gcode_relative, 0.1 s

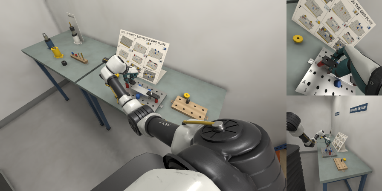R 598 -323 112, 0 0 -100, 36 -93 0, 22, tips 15 28 124, 24 65 125, 7 65 125, -10 43 56, -22 42 51. Base. Head -35 50. Camera 56 -48 679, 52 -37 -77, -58 -81 0

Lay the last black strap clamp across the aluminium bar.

G91 G1 X-0.4 Y-0.2 Z-2.1 A0.0 B0.0 C0.0 S7.8
